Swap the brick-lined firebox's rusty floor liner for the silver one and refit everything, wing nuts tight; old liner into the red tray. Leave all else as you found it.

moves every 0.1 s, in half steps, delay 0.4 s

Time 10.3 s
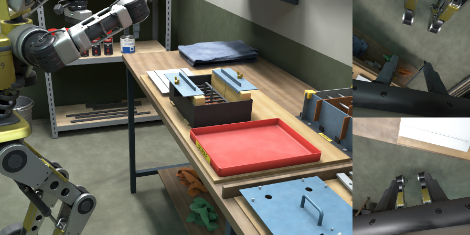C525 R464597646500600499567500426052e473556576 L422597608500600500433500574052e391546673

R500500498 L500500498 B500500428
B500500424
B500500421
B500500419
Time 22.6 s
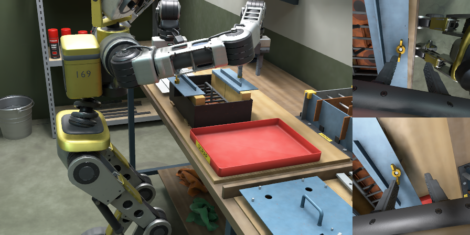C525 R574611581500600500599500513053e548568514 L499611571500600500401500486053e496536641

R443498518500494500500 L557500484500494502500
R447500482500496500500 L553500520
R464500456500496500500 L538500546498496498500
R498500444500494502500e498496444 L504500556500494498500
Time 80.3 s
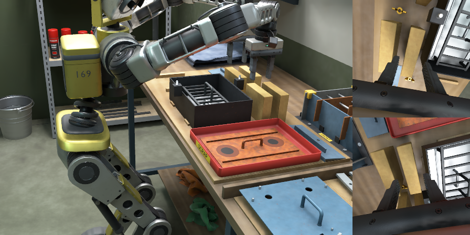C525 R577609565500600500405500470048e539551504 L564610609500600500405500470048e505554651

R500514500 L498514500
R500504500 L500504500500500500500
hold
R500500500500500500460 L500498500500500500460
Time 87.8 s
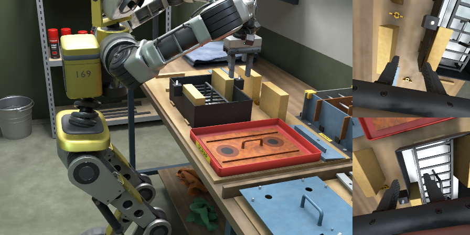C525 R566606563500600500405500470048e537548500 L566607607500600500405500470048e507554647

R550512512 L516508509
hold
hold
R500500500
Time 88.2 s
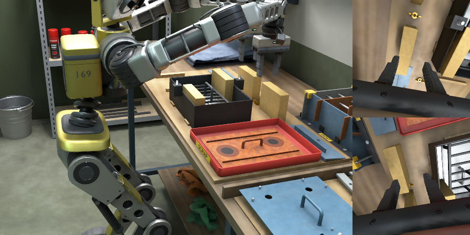C525 R587607568499600500405499470048e542554513 L577608613500600500405500470048e511559642

hold
hold
hold
L502500500
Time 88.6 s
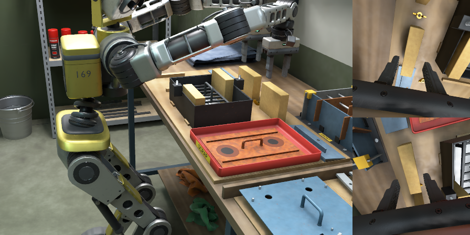C525 R592608569500600500405500470048e543555516 L578608613500600500404500470048e511560641

hold
hold
hold
R500516500 L500518500
R502536500e504508502 L500536500500498502500
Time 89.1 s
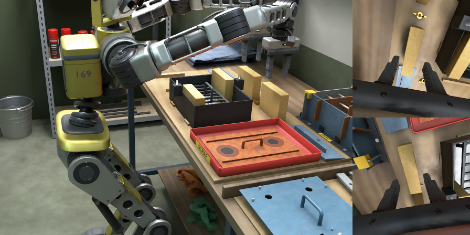C525 R592608569500600500405500470048e543555516 L578608613501600500405500470048e511560641

R502556500 L500556502e504516508
R500562500 L500562500
R498552500 L500550500
R500532500 L500532500
R500514500 L500514502
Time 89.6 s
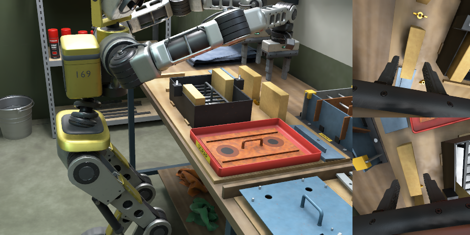C525 R592612569500600500405500470048e543556515 L578612613500600500405500470048e512562641

hold
hold
R500500500500500502460 L500498498500500500460
R500500500500500502460 L500498498500500500460
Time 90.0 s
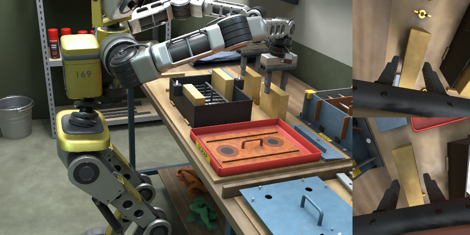C525 R592623569500600500405500470048e545560515 L578623613500600500405500469048e513565643

R500500500500500500460 L500500500500500500460
L500500500500500500490
L500500500500500500490
L500500500500500500490
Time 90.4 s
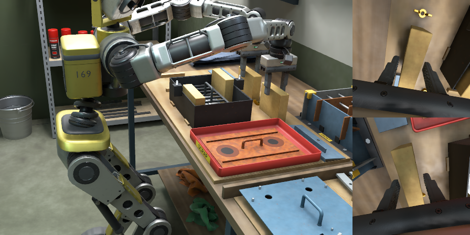C525 R592623569500600500404500470031e545560515 L578623613500600500405500469033e513565643

hold
hold
hold
hold
R500488500 L500476500
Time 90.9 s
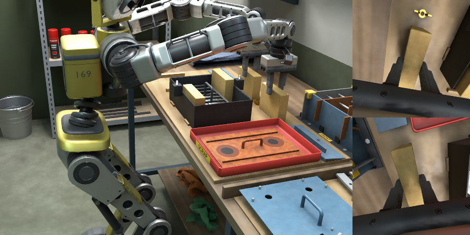C525 R592623569500600500404500470032e545560515 L578623613500600500405500469032e513565643

R500472500 L500448500
R500448502 L500408500
R498428502 L498382498
R498416502 L496376498
R498414500 L488390495
R498416500 L460420488
R496422500 L431448479
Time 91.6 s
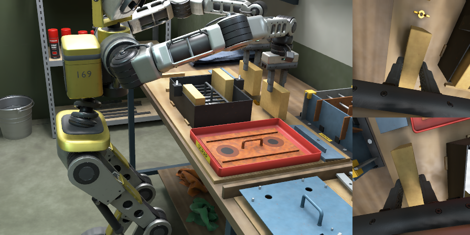C525 R592619569499600500404499470032e544558515 L578614613499600500405499469032e512562641

R488428499 L405474472e451448570
R476438499 L395488469e447454568
R456458496 L389494467e449462556
R438476493 L389494465e454468544
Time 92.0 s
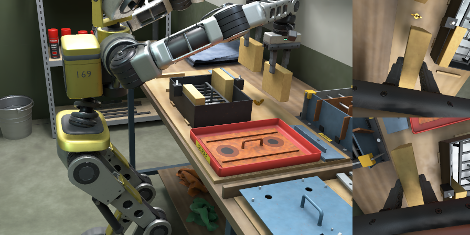C525 R592600569500600500405499470032e541552518 L573592611500600500405500469032e507550641

R426488493 L389494465e456472536
R424492493 L391494465e459472526
R424494493 L396496459e463472514
R426494493 L398496451e470472501
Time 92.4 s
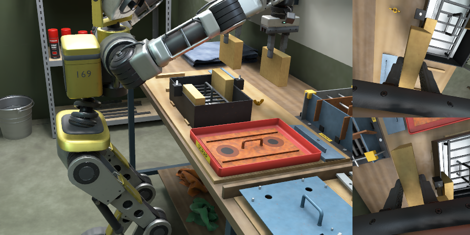C525 R586590569500600500405500470032e538546514 L552590605500600500405500469032e496542653

R434498493 L404494442e479472487
R446502496 L417498438e485474475
R466510496 L442510453e495484478
R482516499 L467522473e503494486
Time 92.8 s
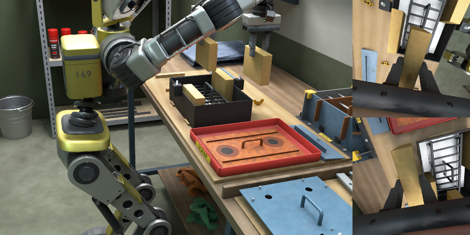C525 R570590567500600500405500470032e534542504 L529590597500600500405500469032e488536657

R494510500 L488514489e504500494
L496504496e502500498
Le500500498
hold
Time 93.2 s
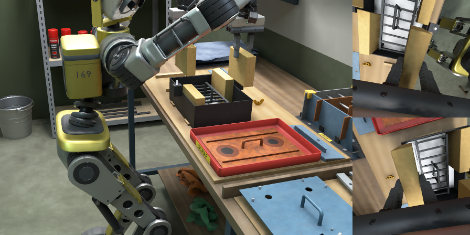C525 R560591566500600500405500470032e532541500 L515591587500600500405500469032e487533653

L500494500
hold
R498506500 L498508500500502500500
R498530500 L498530500500502498500
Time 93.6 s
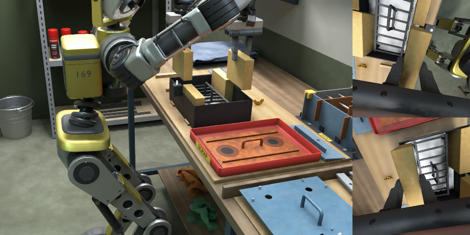C525 R560593566500600500404500470032e532542500 L513594585500600500405500469032e487533652

R498556498 L498556500
R500576500 L498576500e520516497
R502584500 L496582500e524518491
R502582500 L494580500e527520489
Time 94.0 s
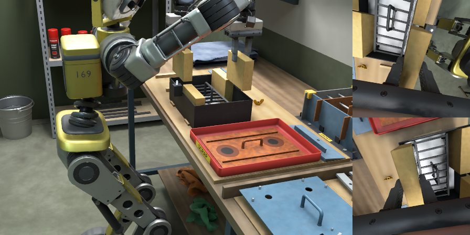C525 R560595566500600500405500470032e532542500 L513595585500600500405500470032e488533653

R502564500 L496564500e523518489
R500540500 L496542500e514512491
R500520500 L498518500e506504494
Le502502498
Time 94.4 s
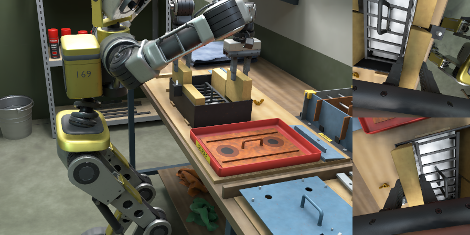C525 R560615566500600500405500470032e537549499 L513614585500600500405500470032e493538651

hold
hold
R500500500500500498512 L500502500500502500512
hold
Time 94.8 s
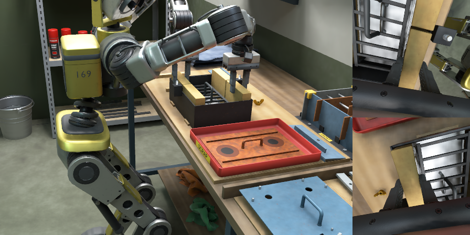C525 R560621566500600500405500470032e538551499 L513621585500600500405500470032e495539650

R498502500
hold
R498488500 L498488500
R500462500 L498466500
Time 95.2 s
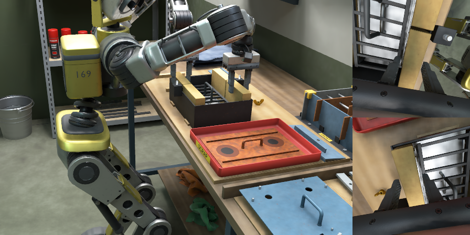C525 R561621566501600500405501470044e538551499 L513621585501600499404500471044e496540651

R506440494500494500500e484478495 L504444506
R519430481500484502500 L509430514
R536442466500460502482 L522440535502498500482
R552470450500428504500 L541466560502498498500e476504543
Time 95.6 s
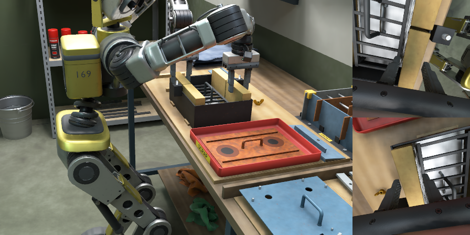C525 R560619566501600500405501470044e538551499 L512619585500600500404500471044e495539651

R559494443498406504500 L557490579e480516551
R556502446500398504500 L560500585500502498500
R550500452500396504500 L560500587502502496500
R546500454502394504500 L560500587502500494500
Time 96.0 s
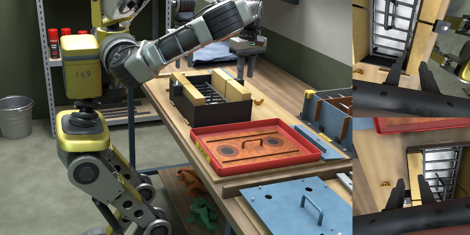C525 R566606561500600500413500451026e535548497 L516607590501600500405501470026e491537655

R544500456502394504500e506518492 L560500587
R544500458504396504500 L560500587502500496500
R544500460504396504500 L560500587502500494500
R544500460504396504500 L560500587502500494500e491518522
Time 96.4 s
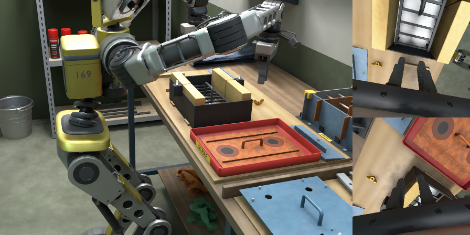C525 R577606550496600499469498405026e538555492 L529606608503600501404503471026e487542666

R542500458504396506500 L560498587502500494500e493514516
R544500456506396506500 L560498585502500494500
R546500456508396506500 L560500585502500494500
R550500454508394506500 L558500585502500496500
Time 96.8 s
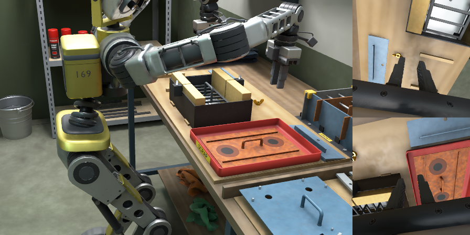C525 R587606541494600498543501410026e539559491 L541607627506600501405506471026e484548674

R552502450508398506500 L556506583502500496500
R554510446508406506500 L551516572
R552526450508420504500 L543532560502500498500
R540558462504452502500 L528562539
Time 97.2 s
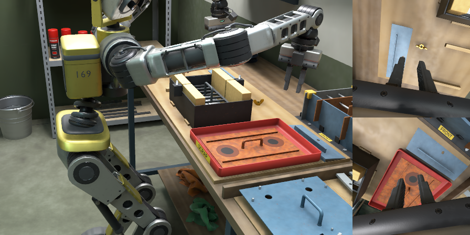C525 R596606532491600497593508464026e542563493 L554606645510599502405510471026e484552677

R527582475500480500500 L515582521
R513582489 L506576506e506524506
R504560496 L500552500
R500530500 L498524498
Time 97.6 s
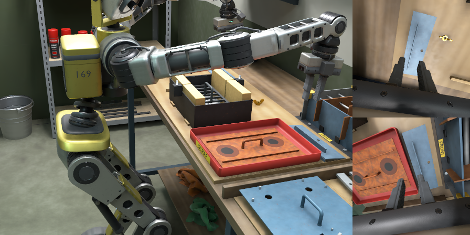C525 R608613520488599497595512528026e546569501 L565614661511599503405512471026e489559677

hold
hold
hold
R498516498 L500516500
